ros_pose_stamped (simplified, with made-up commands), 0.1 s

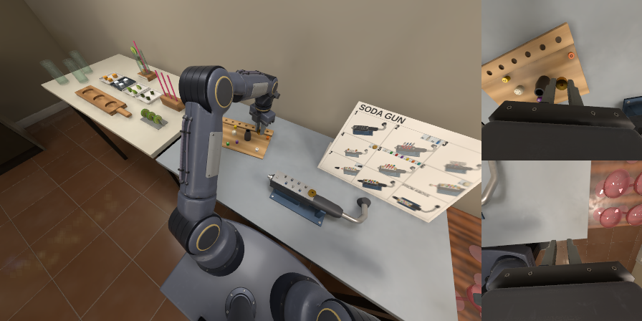R 267 -420 182, 0 0 -100, -1 -100 0, 20. L 554 264 84, 0 0 -100, -30 -95 0, 22. Base. Head 33 54. Camera 34 39 620, 49 31 -81, 54 -84 0
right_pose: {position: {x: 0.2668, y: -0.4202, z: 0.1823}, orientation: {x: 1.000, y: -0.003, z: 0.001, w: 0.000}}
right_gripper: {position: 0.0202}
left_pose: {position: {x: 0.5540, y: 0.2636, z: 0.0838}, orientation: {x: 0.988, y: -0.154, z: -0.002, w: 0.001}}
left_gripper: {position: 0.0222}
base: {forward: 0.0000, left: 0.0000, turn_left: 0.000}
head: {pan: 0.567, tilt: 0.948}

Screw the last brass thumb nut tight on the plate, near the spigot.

right_pose: {position: {x: 0.2671, y: -0.4200, z: 0.1823}, orientation: {x: 1.000, y: -0.003, z: 0.001, w: 0.000}}
left_pose: {position: {x: 0.5450, y: 0.2546, z: 0.1071}, orientation: {x: 1.000, y: -0.006, z: -0.002, w: 0.001}}
left_gripper: {position: 0.0000}
base: {forward: -0.0002, left: 0.0000, turn_left: 0.000}
